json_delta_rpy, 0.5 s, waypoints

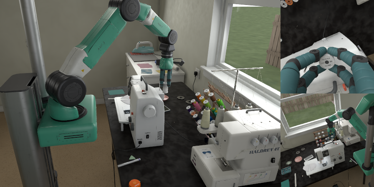R 533 281 342, 0 0 -100, -38 -93 0, 0, tips 19 -8 145, 18 8 145, -18 8 145, -18 -9 145. Camera 179 -853 795, 17 90 -40, 98 -19 0

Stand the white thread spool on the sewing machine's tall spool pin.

{"arm": {"position": {"x": -39.2, "y": 68.5, "z": 49.2}, "rotation": {"roll": 0.0, "pitch": 0.2, "yaw": 7.1}, "thumb": {"thumb_x": -0.1, "thumb_y": 6.2, "thumb_z": -2.7}, "index": {"index_x": 0.0, "index_y": -11.7, "index_z": -5.1}, "middle": {"middle_x": 0.0, "middle_y": -11.0, "middle_z": -5.1}, "ring": {"ring_x": 0.0, "ring_y": 12.9, "ring_z": -5.9}}}
